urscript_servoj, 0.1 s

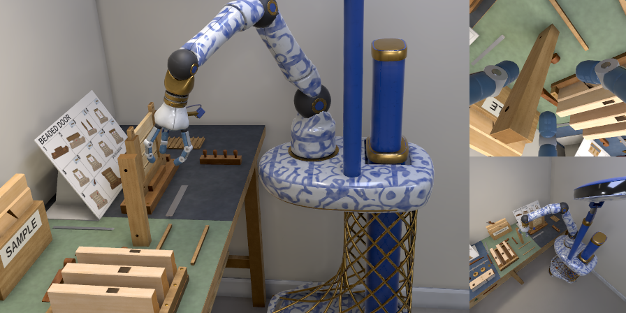R joints -27 22 33 89 -28 62 -43, 421 380 257, 30 5 -95, -35 93 -6, 57, tips 0 -36 146, 31 18 146, -32 18 147. Torso joints 563. Base. Camera -50 1715 908, 19 -88 -43, -98 -17 -8
servoj([-0.4672, 0.3924, 0.5841, 1.5575, -0.4948, 1.0831, -0.7477])
rq_move(153)
set_thumb([0.000, -0.036, 0.146])
set_index([0.031, 0.018, 0.146])
set_middle([-0.032, 0.018, 0.147])
set_torso([0.563])
set_base([0.000, 0.000, 0.0000])

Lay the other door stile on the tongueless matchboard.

servoj([-0.7368, 0.5118, 0.4820, 1.5432, -0.8440, 1.2301, -0.5636])
set_thumb([0.000, -0.037, 0.146])
set_index([0.032, 0.018, 0.146])
set_middle([-0.031, 0.018, 0.147])
set_base([0.000, 0.000, 0.0001])
